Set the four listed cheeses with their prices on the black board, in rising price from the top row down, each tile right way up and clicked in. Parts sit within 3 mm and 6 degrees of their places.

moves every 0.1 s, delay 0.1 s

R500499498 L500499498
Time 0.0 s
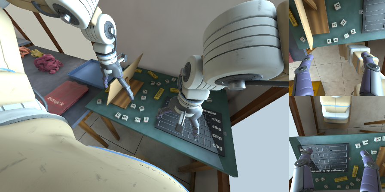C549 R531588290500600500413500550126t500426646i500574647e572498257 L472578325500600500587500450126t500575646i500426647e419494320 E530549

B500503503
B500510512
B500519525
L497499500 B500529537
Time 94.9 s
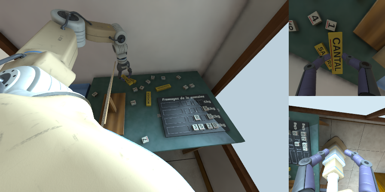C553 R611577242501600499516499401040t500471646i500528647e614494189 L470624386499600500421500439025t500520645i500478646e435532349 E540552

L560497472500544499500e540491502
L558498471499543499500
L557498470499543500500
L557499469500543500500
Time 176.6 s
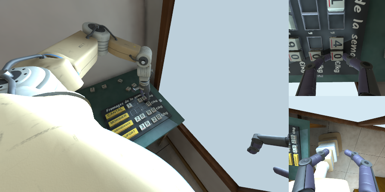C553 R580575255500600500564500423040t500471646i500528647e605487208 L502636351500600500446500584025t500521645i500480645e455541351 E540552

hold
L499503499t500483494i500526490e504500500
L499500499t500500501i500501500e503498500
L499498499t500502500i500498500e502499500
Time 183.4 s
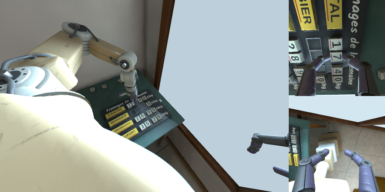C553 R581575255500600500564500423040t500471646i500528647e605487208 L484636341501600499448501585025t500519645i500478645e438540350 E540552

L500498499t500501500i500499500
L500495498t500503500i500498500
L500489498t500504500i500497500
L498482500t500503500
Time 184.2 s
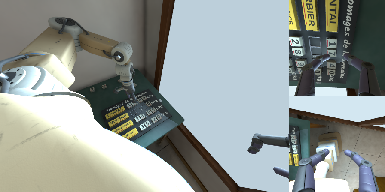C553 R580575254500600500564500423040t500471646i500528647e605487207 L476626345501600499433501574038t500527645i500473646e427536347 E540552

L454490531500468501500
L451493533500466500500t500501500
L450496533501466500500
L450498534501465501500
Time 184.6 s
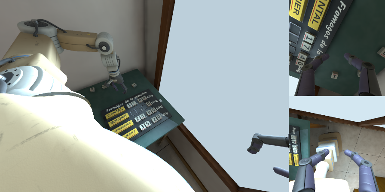C553 R580575255500600500564500423040t500471646i500528647e605487207 L458624358501600499408502539040t500528646i500472647e413536341 E540552

L451501533500466501500
L451504533500466501500
L454508531501468501500
L457511528501470501500
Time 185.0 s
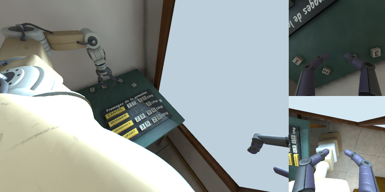C553 R581575255500600500564500423040t500471646i500528647e605487207 L437625373502600499401501488040t500529646i500472647e405538335 E540552

L467512522501475501500
L476511516501481501500
L486508510501489501500e507499507
L493504505501494501500
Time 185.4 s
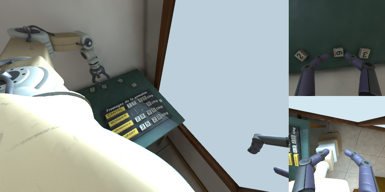C553 R581575254500600500564500423040t500471646i500528647e606487206 L423631382501600499411501455040t500529646i500472647e406539336 E540552

L497500502
hold
hold
hold
hold
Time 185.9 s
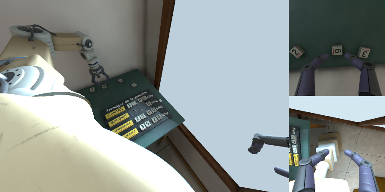C553 R581575254500600500564500423040t500471646i500528647e605487206 L422632383501600500412501452040t500529646i500472647e407539337 E540552

hold
L501498498
hold
L501498498
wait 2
L499506497
L499514496500499500500
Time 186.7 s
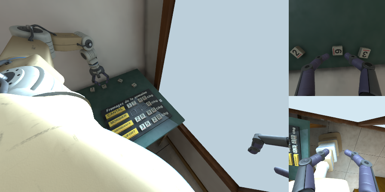C553 R581575254500600500564500423040t500471646i500528647e605487206 L422632383501600500412500452040t500529646i500472647e407539337 E540552

L500513497
L500508498t500495500i500505500
L500504498501500500500
L500501498i500505500
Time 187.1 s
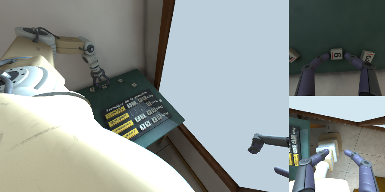C553 R581575254500600500564500423040t500471646i500528647e605487206 L422637383501600500413500451039t500528646i500472647e408540337 E540552

Lt500495500i500505500
Lt500495500i500505500
Lt500499500i500502500
Lt500488496i500520493
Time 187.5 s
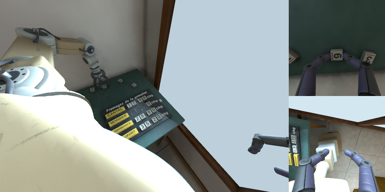C553 R581575254500600500564500423040t500471646i500528647e605487207 L422638383500600500413500451029t500522646i500477647e408540337 E540552

L500497498t500476489i500537481
L500489498t500467482i500546470
L502480497500501500500t500468483i500545472
L509474493500505500500t500467483i500545472
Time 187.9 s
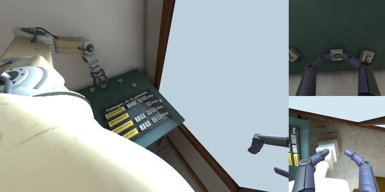C553 R581575254500600500564500423040t500471646i500528647e605487206 L422635382501600500413501451025t500521645i500479646e407540337 E540552

L519473487500511500500
L532478479500518500500
L543484473500523500500
L549489469499526500500
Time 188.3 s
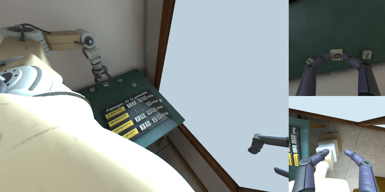C553 R581575254500600500564500423040t500471646i500528647e606487207 L435625374501600501403501475025t500521645i500479646e404537335 E540552

L553493467499529500500
L556495466499530500500
L555497466499529500500e530493519
L556499464499530500500e537492521
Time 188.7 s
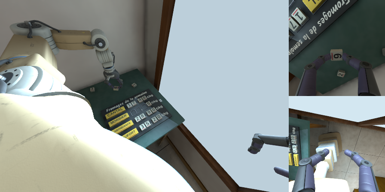C553 R581575255500600500564500423040t500471646i500528647e605487207 L456623362500600501401500513025t500521645i500479646e410536339 E540552

L555500465499530499500e544494519
L554502466499529499500
L554503466499529499500
L551506468499528500500
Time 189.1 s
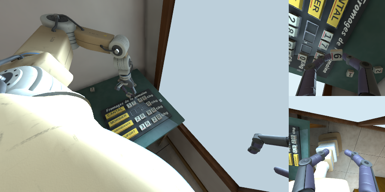C553 R581575254500600500564500423040t500471646i500528647e605487207 L480624348500600500417500556025t500521645i500479646e428534347 E540552

L546509470500526500500
L538510475500521499500
L528508481499515499500
L517505488500510499500
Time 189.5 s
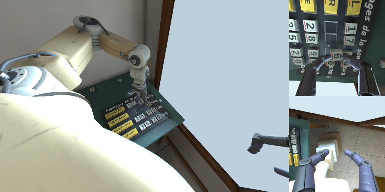C553 R580575254500600500564500423040t500471646i500528647e604487207 L498628336500600500442500581025t500521645i500479646e450536350 E540552

L508503494500506499500
L503501497
hold
hold
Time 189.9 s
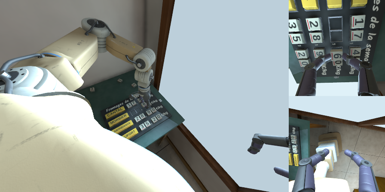C553 R580575254500600500564500423040t500471646i500528647e605487207 L502630334500600499448501586025t500521645i500479646e456537350 E540552

hold
hold
hold
L499499500
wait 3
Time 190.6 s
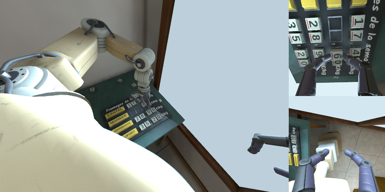C553 R580575254500600500564500423040t500471646i500528647e605487207 L501630334501600499448501585025t500521645i500479646e456538350 E540552

L500503498
L500507498e506503499
L500508499
L500506499
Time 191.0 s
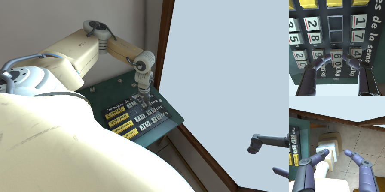C553 R580576255500600500564500423040t500471646i500528647e605488207 L502634334500600499448501585025t500521645i500479646e457540350 E540552

L499506499500499500500
L499505499
L499506499
L499507499
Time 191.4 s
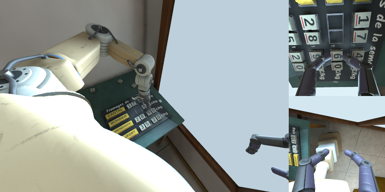C553 R580576254500600500564500423040t500471646i500528647e605488207 L502637334500600499447501585025t500521645i500479646e457542350 E540552

L499507499
hold
hold
L499503499t500483494i500526490
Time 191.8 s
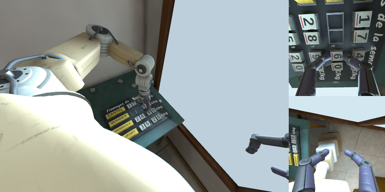C553 R581576255500600500564500423040t500471646i500528647e605488208 L502637335501600499448501585025t500521645i500479646e457542350 E540552

L499500499t500501500i500501500
L499498498t500502500i500498500
L499495498t500504500i500497500
L499489499t500505500i500495500
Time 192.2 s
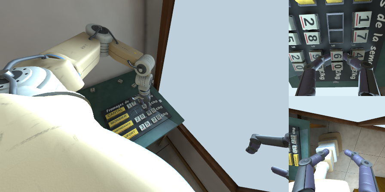C553 R580576255500600500564500423040t500471646i500528647e605488208 L502637334500600499447501585030t500523645i500477646e457542350 E540552

L499482500500501500500t500506500i500495500
L496479506500507500500t500504500
L493479516501514500500i500498500
L488482529501522500500
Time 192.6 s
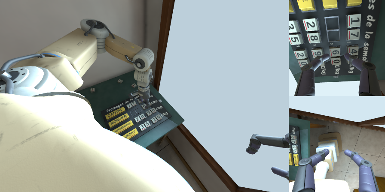C553 R580576254500600500564500423040t500471646i500528647e605488207 L501630337501600499454501589040t500529645i500472646e455538350 E540552

L484486538500529501500
L480490546500534501500t500500501
L479495549500536500500
L479499549501537500500e493493499
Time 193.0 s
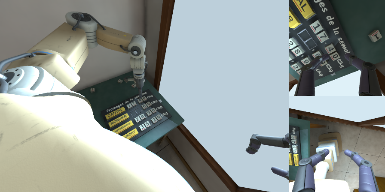C553 R580576255500600500564500423040t500471646i500528647e605488207 L493625355500600499497501600041t500529646i500472646e446533350 E540552

L479502550501537500500
L480506547501536500500
L483510541502533500500
L486513533502528500500
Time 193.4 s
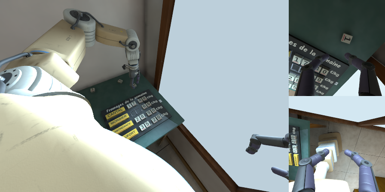C553 R580576254500600500564500423040t500471646i500528647e605488207 L485627376500600498548502587041t500529646i500472646e445532350 E540552

L490513523501521500500e513514501
L494509513501513501500
L497505506502507500500
L499501501501504500500
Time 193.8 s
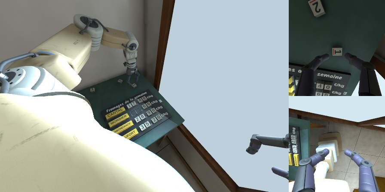C553 R580576254500600500564500423040t500471646i500528647e605488207 L481632386499600499570501571041t500529646i500472646e449536350 E540552

hold
hold
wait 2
L501498497
hold
